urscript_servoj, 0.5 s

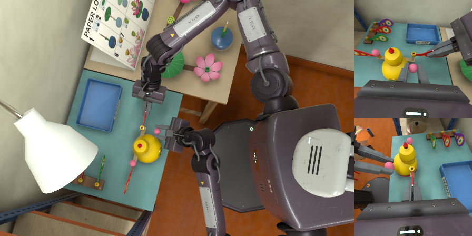R joints 61 87 -80 113 -42 18 -127, 446 -271 108, 28 59 -76, 91 -42 0, 2. L joints 42 5 -84 106 3 -82 -116, 415 -191 123, 67 -31 -67, -42 -91 0, 23. Torso joints 725. Base. Camera 365 -63 1320, -2 -14 -99, -99 17 0
servoj([1.0722, 1.5243, -1.3905, 1.9805, -0.7294, 0.3091, -2.2236]) # right
rq_move(250) # right
servoj([0.7368, 0.0893, -1.4681, 1.8418, 0.0440, -1.4284, -2.0240]) # left
rq_move(202) # left
set_torso([0.725])
set_base([0.000, 0.000, 0.0000])

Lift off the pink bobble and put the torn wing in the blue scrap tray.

servoj([1.0935, 1.5039, -1.3634, 1.9411, -0.7762, 0.3359, -2.2258]) # right
rq_move(254) # right
rq_move(213) # left
